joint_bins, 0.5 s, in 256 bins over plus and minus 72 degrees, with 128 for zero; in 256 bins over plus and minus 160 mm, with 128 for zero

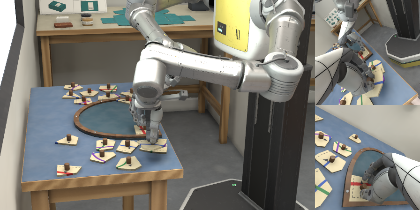R joints 93 -3 -85 64 -118 99 -55, 547 192 40, 1 0 -100, 77 -64 0, 23, tips 15 30 134, 26 69 136, 6 70 136, -11 44 68. L joints 47 60 -34 86 110 -96 -80, 603 361 67, 0 0 -100, 37 93 0, 6, tips 16 -37 134, 26 -60 136, 7 -60 135, -11 -45 64. Torso joints 660. Base. Camera 1172 1552 679, -41 -84 -36, -90 44 1

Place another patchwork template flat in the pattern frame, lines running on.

131 149 126 161 127 122 121 75 129 129 128 128 128 128 128 128 128 128 128 129 118 134 126 158 104 173 201 0 128 128 128 128 128 128 128 128 128 128 128 128 128 128 128 128
